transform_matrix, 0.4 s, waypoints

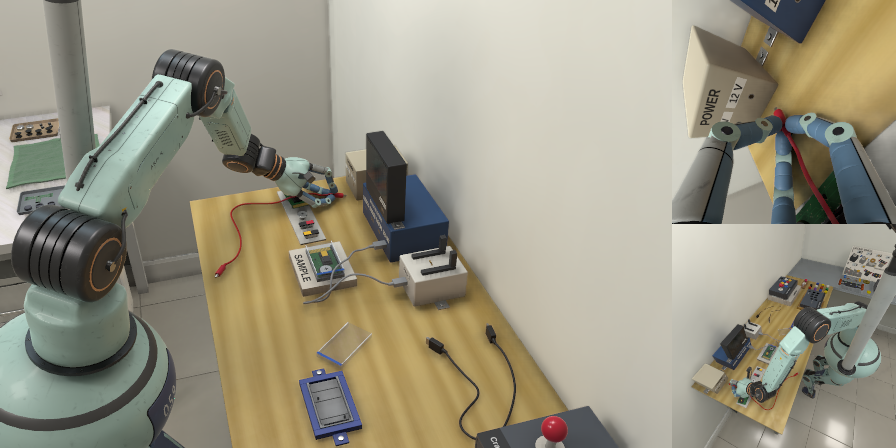R 324 621 18, 76 24 -60, -58 -16 -80, 6, tips 0 -11 145, 10 5 144, -10 5 145. Base. Camera 386 -784 920, -3 82 -58, 100 2 -3
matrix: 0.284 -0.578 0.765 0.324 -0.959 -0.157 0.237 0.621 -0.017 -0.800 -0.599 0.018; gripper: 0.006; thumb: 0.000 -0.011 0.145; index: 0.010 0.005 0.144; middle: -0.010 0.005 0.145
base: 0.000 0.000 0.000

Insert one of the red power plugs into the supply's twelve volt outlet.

matrix: 0.284 -0.578 0.765 0.324 -0.959 -0.157 0.237 0.621 -0.017 -0.800 -0.599 0.022; gripper: 0.000; thumb: 0.000 -0.010 0.144; index: 0.006 0.004 0.143; middle: -0.006 0.004 0.143
